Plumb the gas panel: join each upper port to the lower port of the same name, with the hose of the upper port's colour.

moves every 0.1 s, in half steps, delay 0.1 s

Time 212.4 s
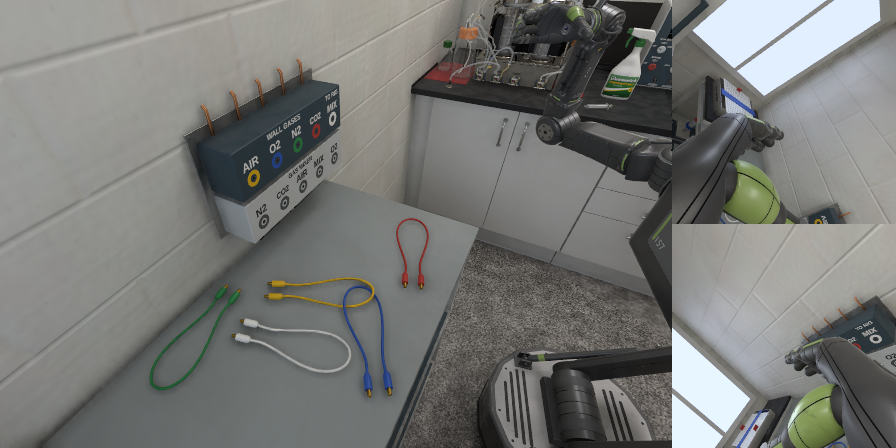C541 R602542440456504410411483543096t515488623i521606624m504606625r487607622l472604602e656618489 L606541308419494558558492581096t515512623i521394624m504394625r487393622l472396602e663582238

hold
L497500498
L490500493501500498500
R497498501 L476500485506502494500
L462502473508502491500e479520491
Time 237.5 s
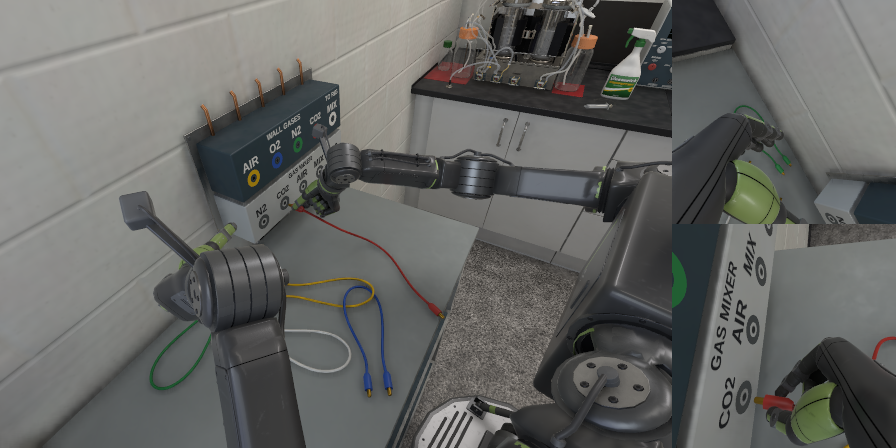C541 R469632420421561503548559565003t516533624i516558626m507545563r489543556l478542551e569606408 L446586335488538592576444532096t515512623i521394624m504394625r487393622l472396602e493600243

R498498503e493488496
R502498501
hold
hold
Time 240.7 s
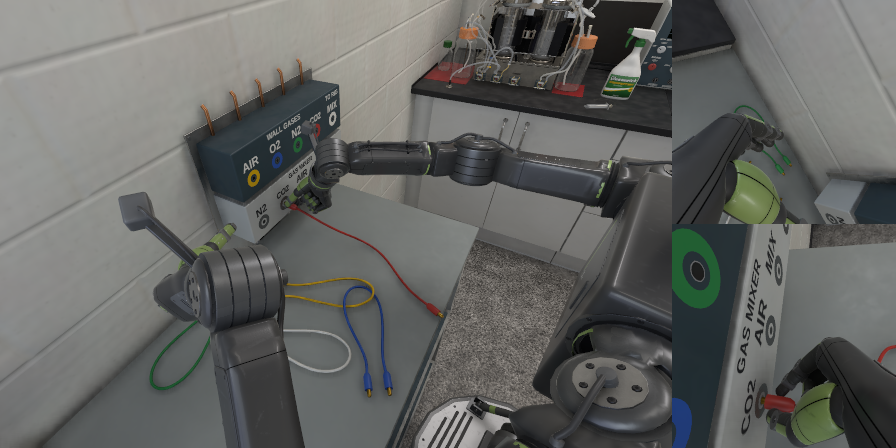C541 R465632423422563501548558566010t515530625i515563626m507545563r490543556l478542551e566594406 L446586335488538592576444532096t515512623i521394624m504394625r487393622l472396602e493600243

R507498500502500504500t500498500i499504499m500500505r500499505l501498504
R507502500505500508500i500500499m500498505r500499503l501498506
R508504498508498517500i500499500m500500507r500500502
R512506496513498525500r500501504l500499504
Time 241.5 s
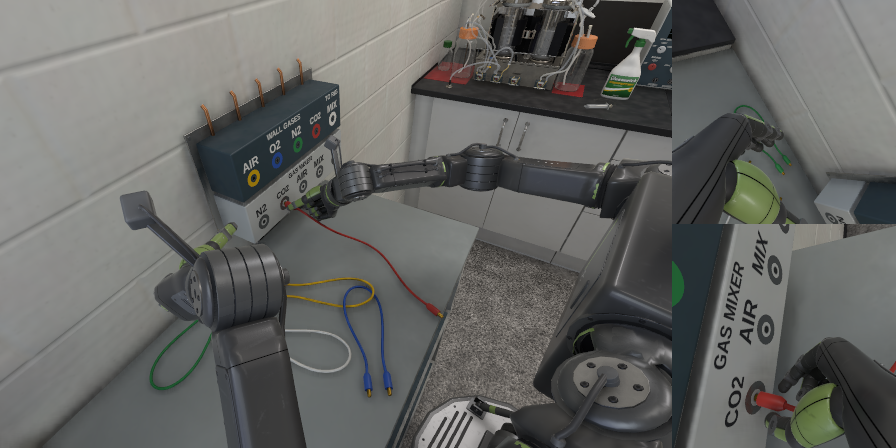C541 R467634421408539507531558575013t515527625i515567625m506543574r490541564l478539559e576611415 L446586335488538592577444532096t515512623i521394624m504394625r487393622l472396602e493600243

R510504499510500521500l501500500e521566490
R507502500507500514500r500500501e512544489
Rl501501500
hold
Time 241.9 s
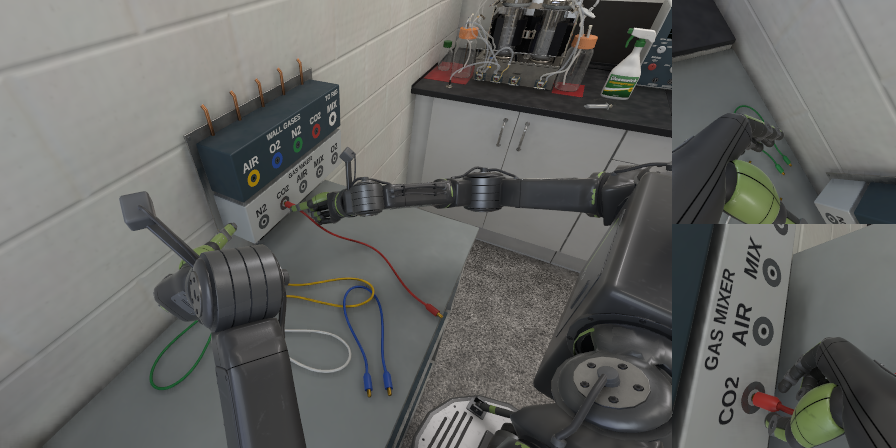C541 R468634421405529509524557578013t515527625i515567625m506544574r490541565l479539559e579620414 L446586335488538592576444532096t515512623i521394624m504394625r487393622l472396602e493600243

R503498499
hold
Rt500505500i500496500
R502502501
R500504500t500505500i500496500e496510488
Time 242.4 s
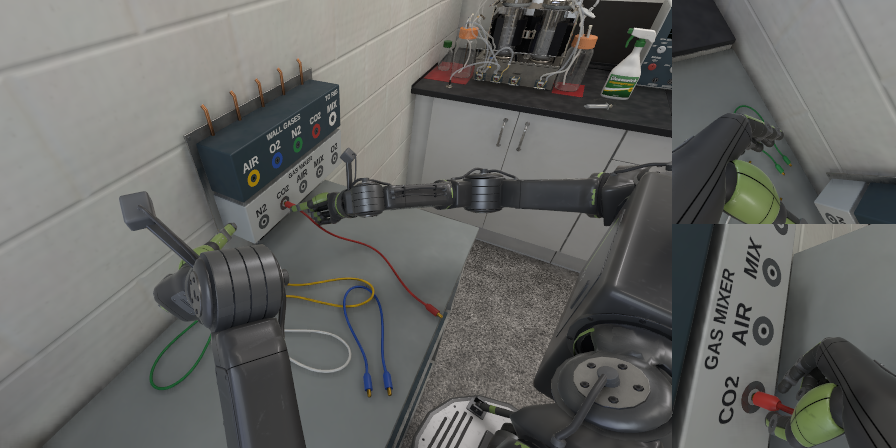C541 R468634421404528509524557579010t515530625i515565625m506544574r490541566l479540559e579621414 L446586335488538592576444532096t515512623i521394624m504394625r487393622l472396602e493600243

Rt500500499i500495500e496512488
hold
R502498501t500499500i501495500
Ri500495500
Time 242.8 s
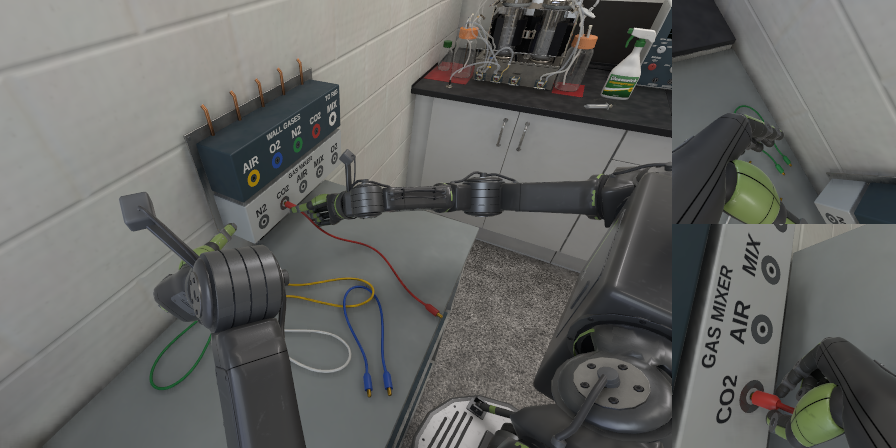C541 R468635421405528509524557579007t515530624i516560625m506544574r490541566l479540559e579622412 L446586335488538592576444532096t515512623i521394624m504394625r487393622l472396602e493600243

Rt500499500i500495500
Ri500495500
Rt501509498i501493497
Rt502520495i503483493m501500497r500500497l500500498
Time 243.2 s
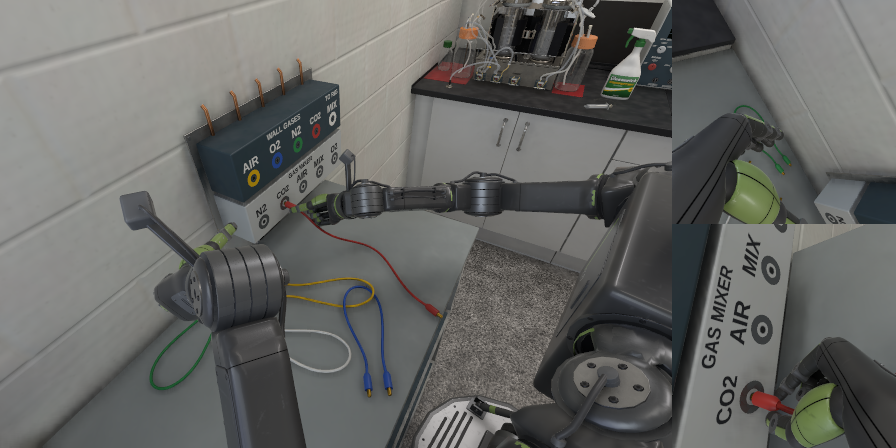C541 R468635421405529509524557578005t515530624i516555626m506544574r490541566l479540559e579622412 L446586335488538592576444532096t515512623i521394624m504394625r487393622l472396602e493600243

Rt502522493i503481491
Rm500500497r500500497l500500497
Rt503521492i500479490m500500497r500500497
Rt504523491i493480490m500500497l501500498
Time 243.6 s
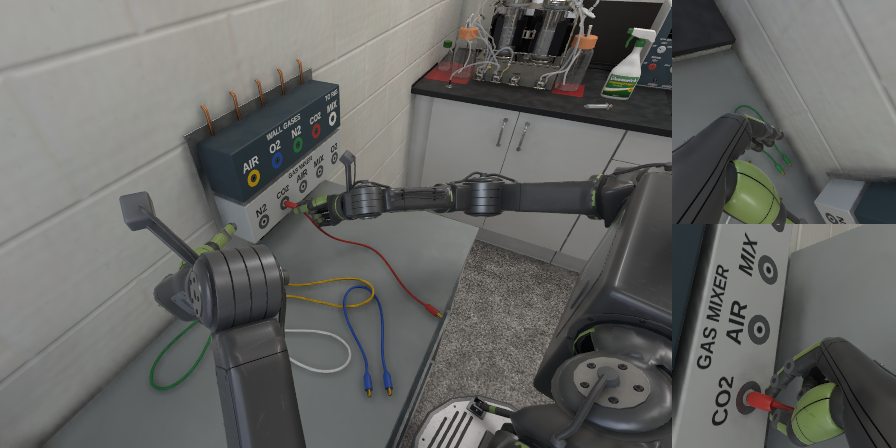C541 R468636421405529509525557578000t514535623i528551625m506544571r490541562l479540557e579623412 L446586335488538592576444532096t515512623i521394624m504394625r487393622l472396602e493600243

Rt505526489i495476487m500500497r500500497l501501498
Rt507528487i502470482m500500497l500501498
Rt508530485i506466479m500500497r500501497l500500498
Rt505519491i505474486m500500497l500500498
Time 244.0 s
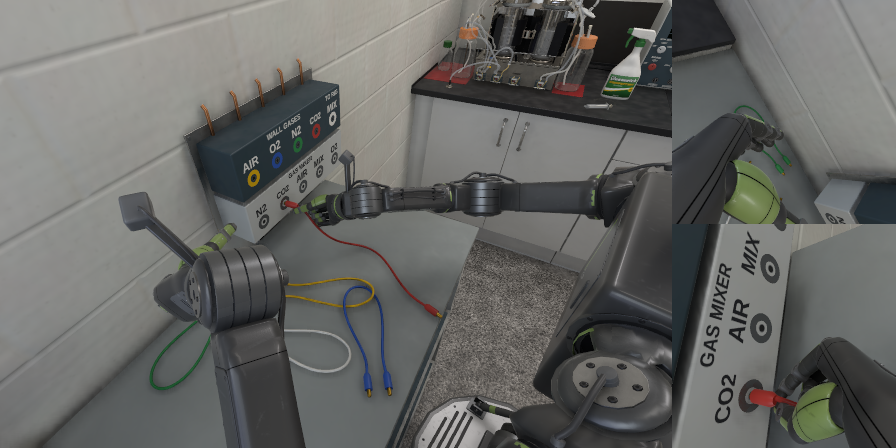C541 R468635420405529509524557578000t513543621i517552624m506544567r490541559l479541554e579622412 L446586335488538592576444532096t515512623i521394624m504394625r487393622l472396602e493600243

Rt504512496i503481492m500500497r500501497l500501498
Rt504510497i503483493m500500497l500501498
Rt504513495i503480491m500501498
Rt504518493i504476488r499501499l500501499
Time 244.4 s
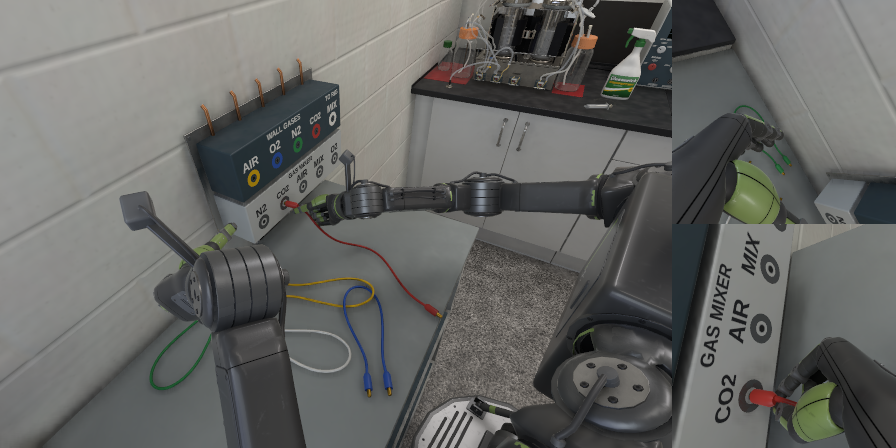C541 R468635420405529509524557578000t513542622i517552625m506544563r490542557l478541552e579622412 L446586335488538592576444532096t515512623i521394624m504394625r487393622l472396602e493600243

Rt505522490i505472485
Rt506527486i506467480
R500494500t507530484i508464477
R497494501t507531482i508463475e494508487
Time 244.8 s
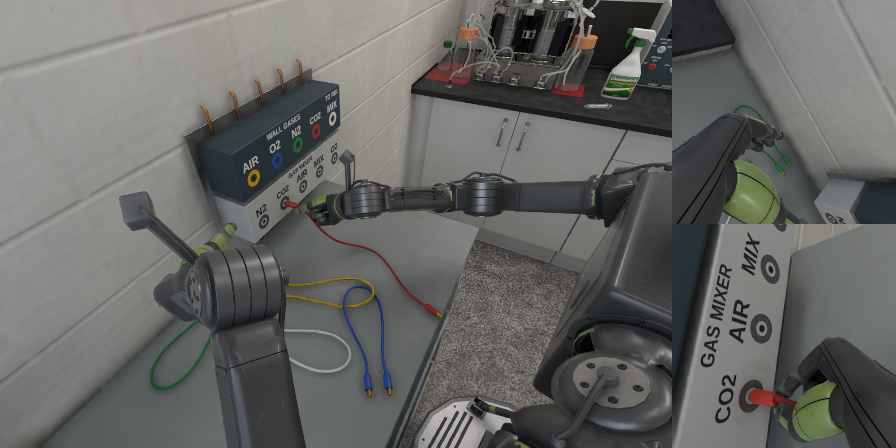C541 R468635420405529509524557578000t513543621i517551625m506545562r490543556l478542551e579622412 L446586335488538592576444532096t515512623i521394624m504394625r487393622l472396602e493600243

R494494501t503505499i502489496m500499511r500498509l501497508e492510483
R491494503t505518492i505475487m500499508r500498507l501497506e491504485
R486494507t508531482i509462475m500500503r500500502l501499502
R484492511t508532482m500500497
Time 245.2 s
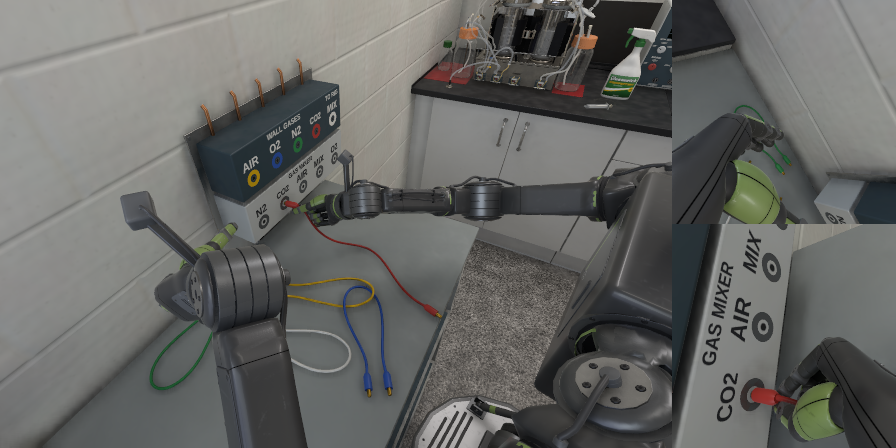C541 R467635420405529509524557578000t512544621i517551625m506544570r490541562l479539557e578624410 L446586335488537592577444532096t515512623i521394624m504394625r487393622l472396602e493600243

R482490512m500500497l501501498
R482490512m500500497r500501497l500501498
R485488512m500500497l500500498
R488488511m500501498r500501497l500500498
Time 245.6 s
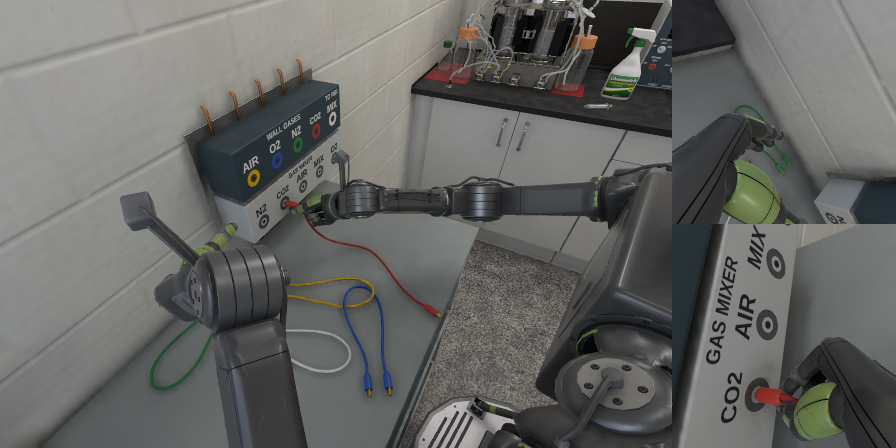C541 R465636421405529509525557578000t509546620i517548624m506545564r490542559l479541554e576623408 L446586335488538592577444532096t515512623i521394624m504394625r487393622l472396602e493600243

Ri508465476l500501498
Rt511529483
Rt511526485i507469478m500499500
Rr500500499
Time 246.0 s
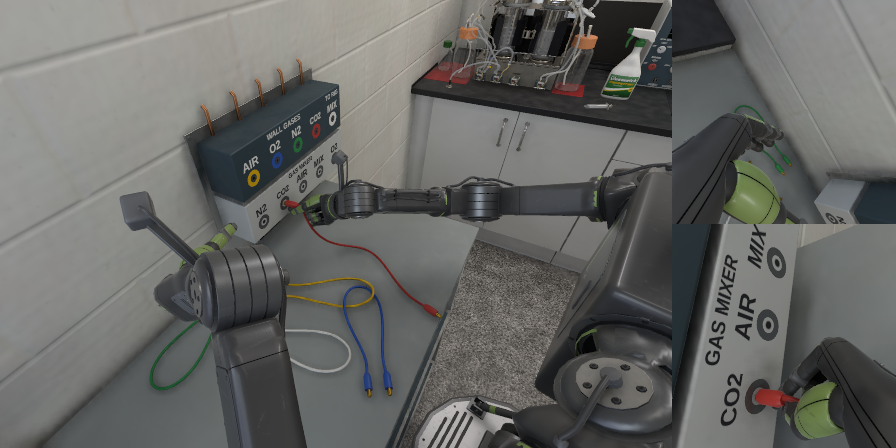C541 R464636422405529509525557578000t508549619i518545623m506546562r490543556l478542551e576623408 L446586335488538592577444532096t515512623i521394624m504394625r487393622l472396602e493600243

R495486504t510522488i506473482m500499501r500500501
R502494501500498500500t508506498i502491494m500499505r500498504l501498502
R504498500t507486504i498513501m500497509r500496506l501498506
R503498499t507479505i497521502m500499508r500499504l501498507
R503498502t508478505m500499511r500500503l500499505
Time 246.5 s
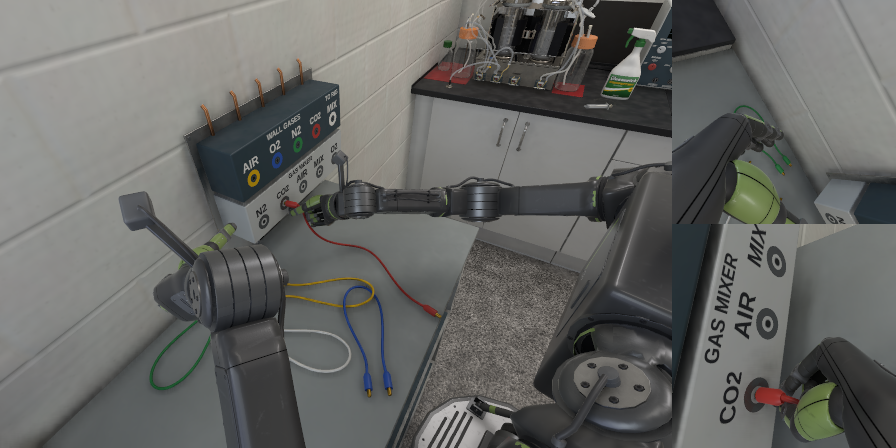C541 R464636421405530508524557578000t508544620i517549622m506543566r490540561l479540555e576623408 L446586335488538592576444532096t515512623i521394624m504394625r487393622l472396602e493600243

Rt507483503m500500509r500500504
R505500503t502495501m500500504l500500502
R509498501t499501500r500500505
R512494500t498503500m500500499r500500506
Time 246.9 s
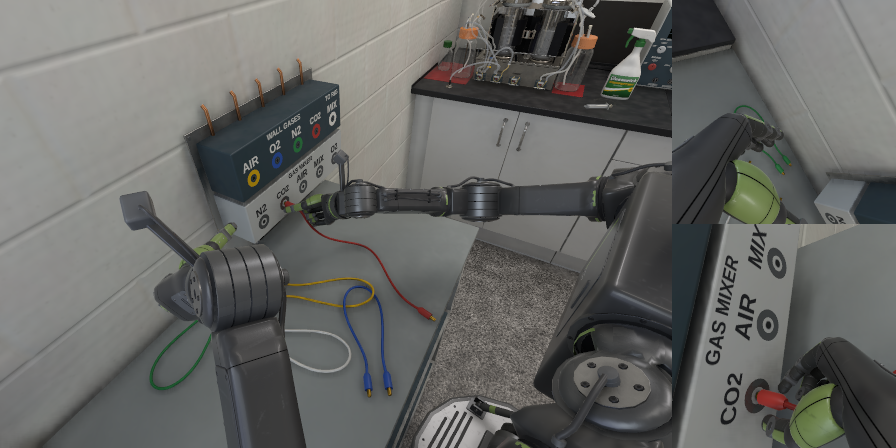C541 R465636421405529508524557578015t516525625i515566625m506544576r490540565l478539560e577624409 L446586335488538592576444532096t515512623i521394624m504394625r487393622l472396602e493600243

R517492499502500501500m500500499
R519492500
R514494500t500501500
R510496499499498502500r500500501
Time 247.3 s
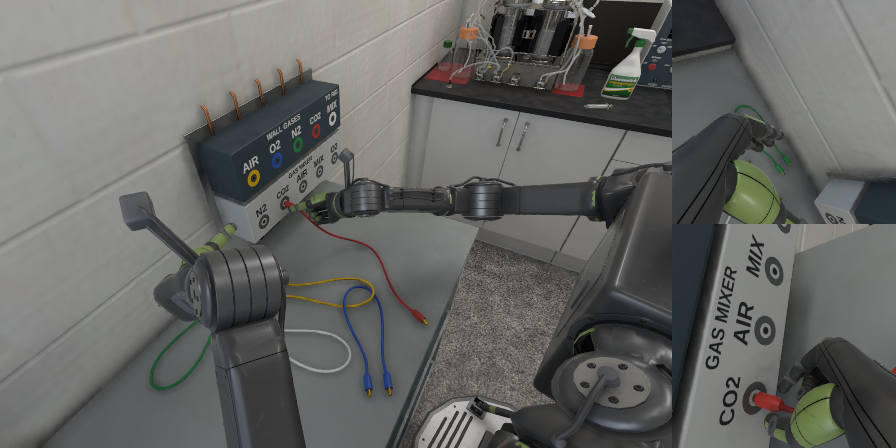C541 R468634421405529508524556579013t515527625i515566625m506544575r490540569l479539560e578624410 L446586335488538592576444532096t515512623i521394624m504394625r487393622l472396602e493600243

Rr500500499
Rr500501497
hold
Rr500500498
